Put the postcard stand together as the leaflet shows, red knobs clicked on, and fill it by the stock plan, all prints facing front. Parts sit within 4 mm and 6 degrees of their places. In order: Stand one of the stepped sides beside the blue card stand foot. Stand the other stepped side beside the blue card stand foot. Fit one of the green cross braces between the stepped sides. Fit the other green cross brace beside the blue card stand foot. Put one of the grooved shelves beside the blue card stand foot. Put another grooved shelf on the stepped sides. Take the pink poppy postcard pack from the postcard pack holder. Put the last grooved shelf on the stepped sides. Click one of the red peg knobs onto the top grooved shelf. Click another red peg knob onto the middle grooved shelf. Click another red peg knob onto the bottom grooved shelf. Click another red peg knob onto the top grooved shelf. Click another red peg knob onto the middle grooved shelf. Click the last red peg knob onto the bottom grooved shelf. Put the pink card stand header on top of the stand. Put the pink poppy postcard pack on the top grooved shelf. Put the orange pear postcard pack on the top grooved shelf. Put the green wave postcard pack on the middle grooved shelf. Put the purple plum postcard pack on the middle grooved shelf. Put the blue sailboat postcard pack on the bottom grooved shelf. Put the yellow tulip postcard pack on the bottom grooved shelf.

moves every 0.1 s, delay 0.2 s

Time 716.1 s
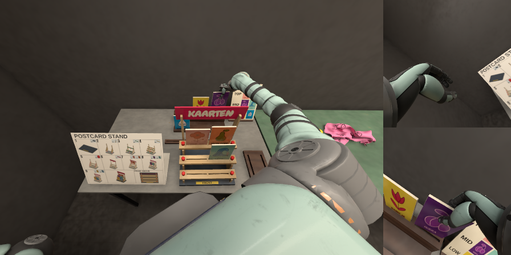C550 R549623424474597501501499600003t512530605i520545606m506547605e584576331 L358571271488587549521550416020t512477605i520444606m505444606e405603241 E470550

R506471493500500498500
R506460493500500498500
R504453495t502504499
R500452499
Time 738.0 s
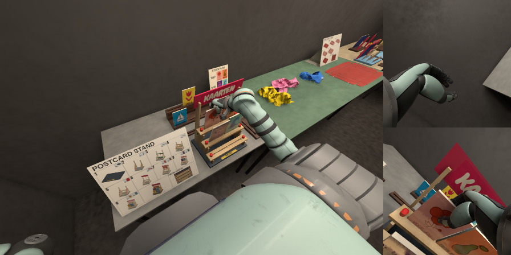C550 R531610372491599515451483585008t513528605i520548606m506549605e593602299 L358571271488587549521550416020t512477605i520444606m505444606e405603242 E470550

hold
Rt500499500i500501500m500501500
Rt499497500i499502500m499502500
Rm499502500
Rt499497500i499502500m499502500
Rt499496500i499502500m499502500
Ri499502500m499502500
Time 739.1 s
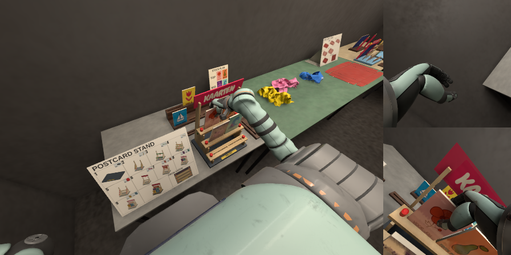C550 R531610372491599515451483585019t512522605i518552606m504554605e593602299 L358571271488587549521550416020t512477605i520444606m505444606e405603242 E470550

R500496499506500504500i500502500m500503500
R500489498505500503500i500502500
R501483498503500502500i500502500
R501478499502500501500i500502500
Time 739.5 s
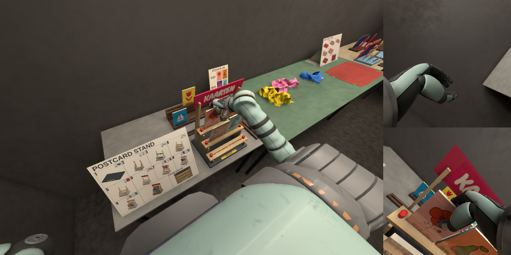C550 R530609372488597520451476584022t512521605i518555606m503557605e592605296 L358571271488587549521550416020t512477605i520444606m505444606e406603242 E470550

R500475500i500502500
R500474500i500502500
R501474499i500502500
R504474496497499502500i500502500
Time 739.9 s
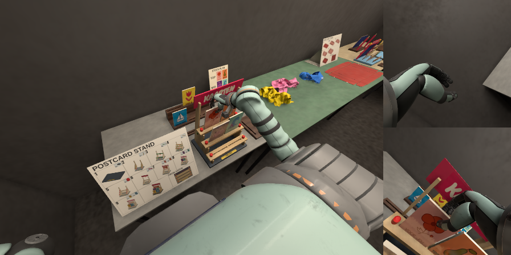C550 R530599372487597522452474584024t512521605i518557606m503558605e594600301 L358571271488587549521550416020t512477605i520444606m505444606e405603242 E470550

R509477492493499503500e511484509
R518496483490498504500e514494490
R525517476488498506500e517505469
R525529476488498506500e512512462
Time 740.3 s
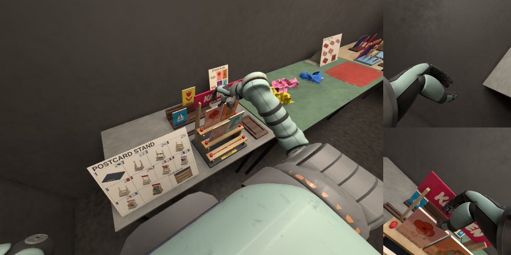C550 R533590369483597515451478584025t512521605i518559606m503558605e599595302 L358571271488587549521550416020t512477605i520444606m505444606e406603242 E470550

R519534479489498505500e505514465
R510531487492499503500e499512476
R503523494495499502500e496509486
R500512498497499501500
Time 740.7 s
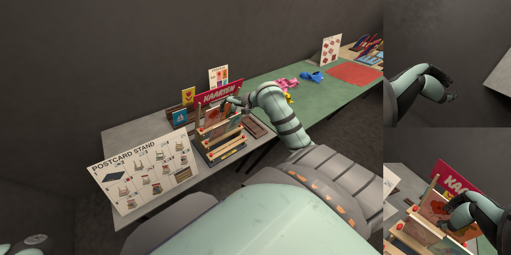C550 R542604360475597498450488586025t512521605i518559606m503558605e601600288 L358571271488586549521550416020t512477605i520444606m505444606e405603242 E470550

R499503499
hold
hold
hold
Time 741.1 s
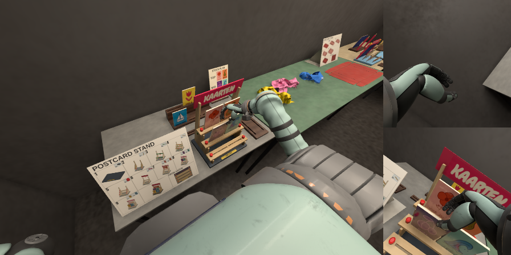C550 R542609359473596494449491586025t512521605i518559606m503558605e601601286 L358571271488587549521550416020t512477605i520444606m505444606e406603242 E470550

R497508498t501502500i502496499m502500500
R495519498t501507498i502494498m502498499
R494522498t501503500i502496499m502498500
R494521498500501500500t500503499m501500500e486514490
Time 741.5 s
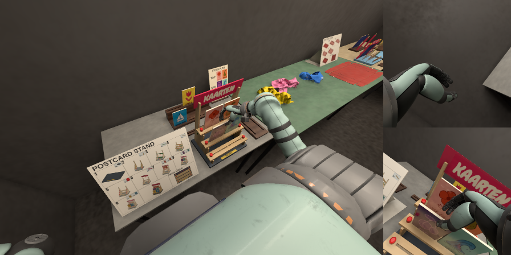C550 R541613358473596494449491586021t512523605i519556606m505558605e599604284 L358571271488587549521550416020t512477605i520444606m505444606e405603242 E470550

R495519498t500505499i500498500m500499500
R495517498t500499500i500500501m500498500
R497509499499500499500t500501500i500499500m500499500
R498501501498500499500t500496501i500501500m500499500
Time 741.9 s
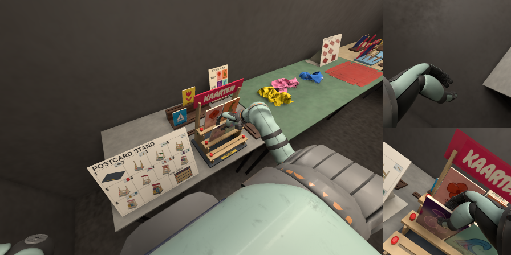C550 R539623358473596494450491586015t513527604i520554605m506556605e594609280 L358571271488587549521550416020t512477605i520444606m505444606e405603242 E470550

R499498503497500498500
R499498503497500498500
R498498502497500499500t500499500
R499498501498500499500
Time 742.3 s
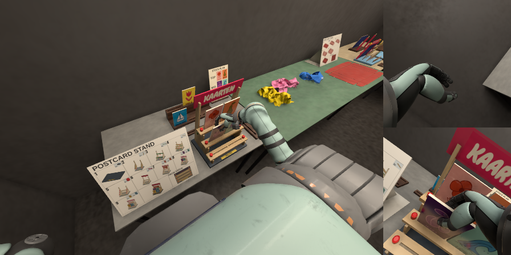C550 R538623359476597490450496586018t513524604i520554605m506555605e594608284 L358571271488587549521550416020t512477605i520444606m505444606e405603242 E470550

R499498501498500499500
R499498501498500499500
hold
hold
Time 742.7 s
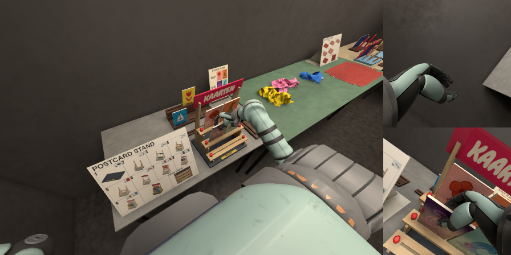C550 R537623360477596487450500587018t513524604i520555605m506555605e594607287 L358571271488587549521550416020t512477605i520444606m505444606e405603242 E470550

hold
hold
hold
hold
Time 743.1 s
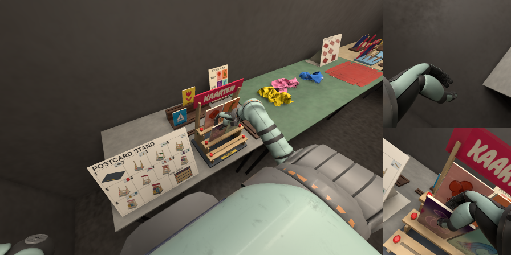C550 R537623360477597487450500587018t513524604i520555605m506555605e594606287 L358571271488587549521550416020t512477605i520444606m505444606e405603242 E470550

Rt500501500i500499500
Rt500505500i500495500m500496500
hold
Ri500495500m500496500
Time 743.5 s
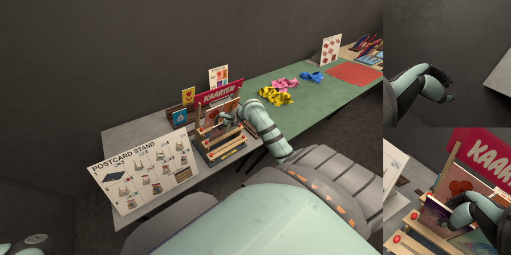C550 R537623360477597487450500587016t513525604i520553605m506555605e594606287 L358571271488587549521550416020t512477605i520444606m505444606e405603242 E470550

Rt500504500i500495500m500496500
Rt500504500i500495500m500496500
Rt500504500i500495500m500496500
Ri500495500m500495500
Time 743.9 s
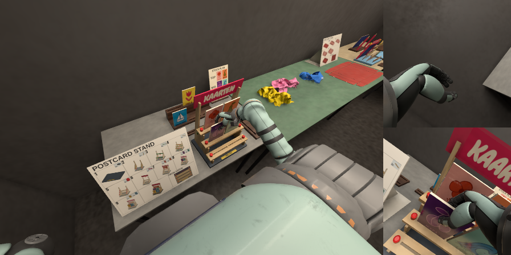C550 R537623360477597487450500587006t513530605i520547606m506549605e594606287 L358571271488587549521550416020t512477605i520444606m505444606e405603242 E470550

Rt500499499i500499499m500495500
Rt500499500m500495500
Rt500505499i499496499m500500499
Rt500507499
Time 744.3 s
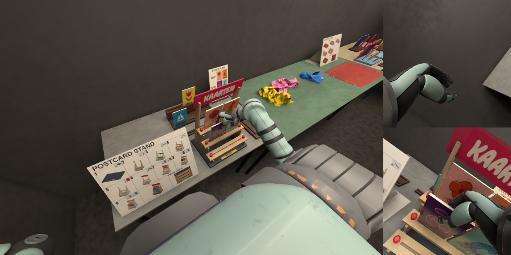C550 R537623360477597487450500587004t513528605i520545605m506545606e595606287 L358571271488587549521550416020t512477605i520444606m505444606e405603242 E470550

hold
Rt500505499
hold
hold
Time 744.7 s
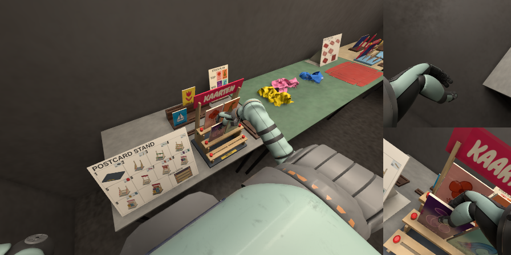C550 R537623360477597487450500587003t513530605i520545606m506546605e595606287 L358571271488587549521550416020t512477605i520444606m505444606e405603242 E470550

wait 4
Rt501499500i500501500m500501500
hold
hold
Rt501499500i500501500m500501500
hold
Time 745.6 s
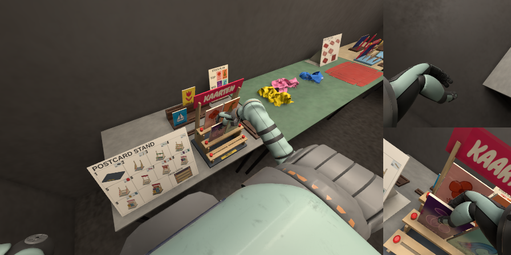C550 R537623360477597487450500587005t513529605i520546606m506547605e594606287 L358571271488587549521550416020t512477605i520444606m505444606e405603242 E470550

Rt500499500i500501500m500501500
hold
Ri500501500m500501500
Rt499500500
Ri500501500m500501500
hold
Rt500499500i500501500m500501500
Rt500498499i499502500m499502500
Rm499502500
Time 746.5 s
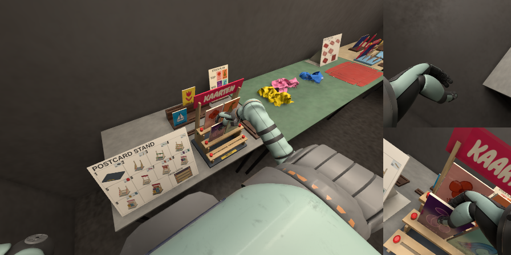C550 R537623360477597487450500587008t513528605i520548606m506549605e594606287 L358571271488587549521550416020t512477605i520444606m505444606e405603242 E470550

Rt499498499i499502500m499502499
Rt499496500i499502500m499502500
Rt499495500i499502500m499503500
Ri499502500m499504501
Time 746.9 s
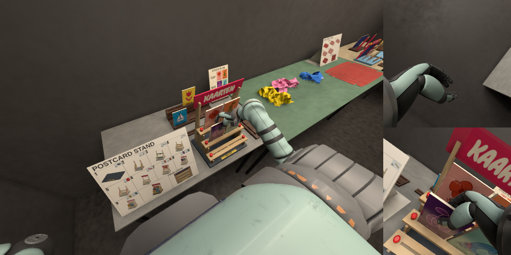C550 R537623360477597487450500587012t513526604i519550606m505551604e594606287 L358571271488587549521550416020t512477605i520444606m505444606e405603242 E470550

Ri499502500
Ri499502500m500503501
Ri499502500m500503500
Ri500502500
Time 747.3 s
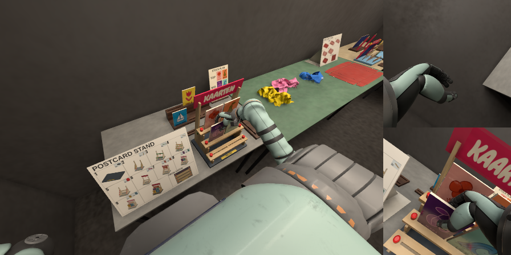C550 R537623360477597487450500587020t512521604i518552606m504555605e594606287 L358571271488587549521550416020t512477605i520444606m505444606e405603242 E470550

Rt501503500i502498499m502498500
Rt501506500i503492499m502496500
hold
R501499498t500505500i501494500m500495500
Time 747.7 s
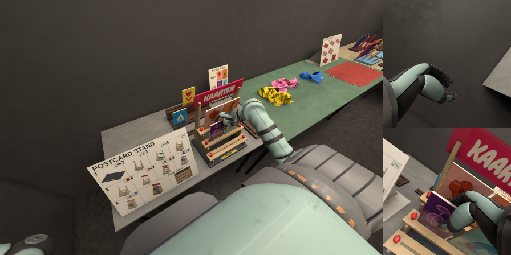C550 R537623360477597487450500587020t512522604i519553606m505556605e594606287 L358571271488587549521550416020t512477605i520444606m505444606e405603242 E470550

Rt500504500i500494500m500495500
R501498498t500504500m500495500
Rt500504500m500495500
Rt500499500m500495500
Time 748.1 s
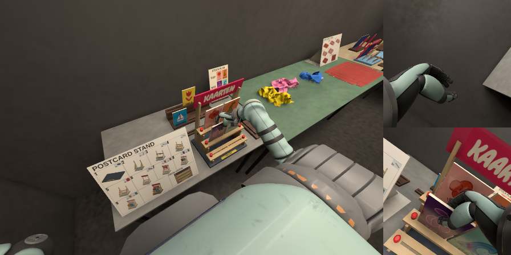C550 R537623360477597487450500587007t513528604i521545606m506550605e595606287 L358571271488587549521550416020t512477605i520444606m505444606e405603242 E470550

Rt500499500m500495500
Rm500495500
Rt500506499i499496499m500500499
hold
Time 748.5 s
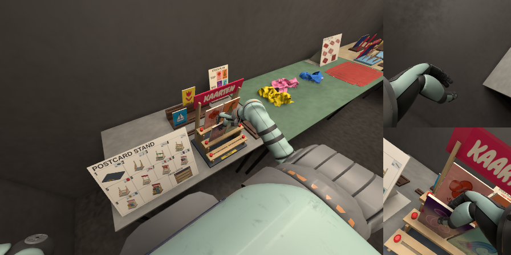C550 R537623359477597487450500587005t513527605i521543606m506545605e595606287 L358571271488587549521550416020t512477605i520444606m505444606e405603242 E470550

Rt500507499
Ri499496499
hold
hold
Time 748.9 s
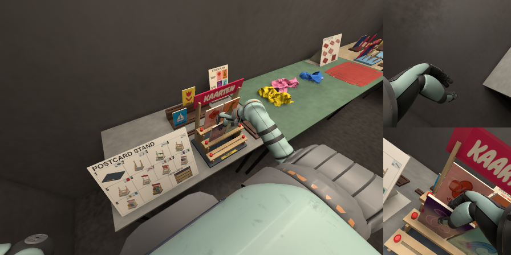C550 R537623360477597487450500587003t512528605i521543606m506545604e595606287 L358571271488587549521550416020t512477605i520444606m505444606e405603242 E470550

R499499500
R499499501
R499499501
hold
R500498500
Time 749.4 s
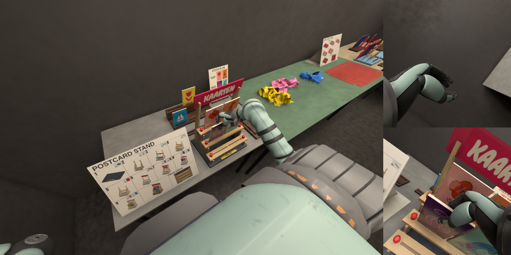C550 R537623360477596487450500587003t512528605i521543606m506545604e594606287 L358571271488587549521550416020t512477605i520444606m505444606e405603242 E470550

hold
hold
R500499499t500499500i500501500m500501500
Rt501499500
hold
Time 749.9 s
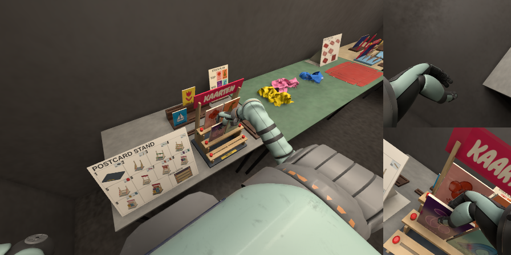C550 R537623360477597487450500587004t512528605i521543606m506545604e594606287 L358571271488587549521550416020t512477605i520444606m505444606e405603242 E470550

Rt501499500m500501500
hold
Rt500499500i500501501m500501500
hold
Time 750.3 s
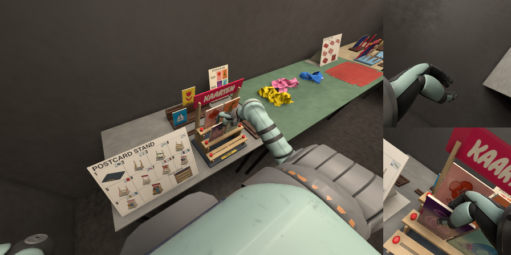C550 R537623360477597487450500587007t513525606i520541605m506547604e594606287 L358571271488587549521550416020t512477605i520444606m505444606e405603242 E470550

hold
Rt500499500i500501500m500501500
hold
Ri500501500
Rm500501500
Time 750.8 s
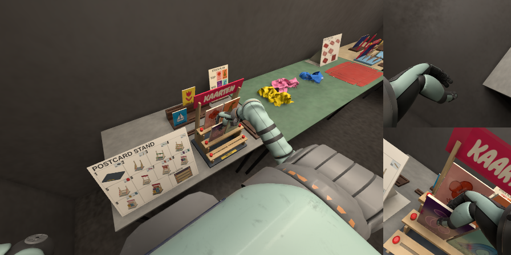C550 R537623360477597487450500587009t513524606i520543606m506548604e594606287 L358571271488587549521550416020t512477605i520444606m505444606e405603242 E470550

Rt500498500i500502501m499502500
Rt500498499
Ri500502500m499502499
Rt500498500i500502501m499502500
Rt500498499m499503500
Rt500499500i500502501m499504501
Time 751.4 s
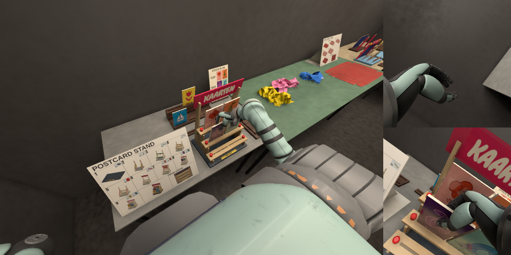C550 R537623360477597487450500587013t513522605i520545606m504550604e594606287 L358571271488587549521550416020t512477605i520444606m505444606e405603242 E470550

Ri500502501
Ri499502501m500504501
R501498498
R501498497i499502501m500503501
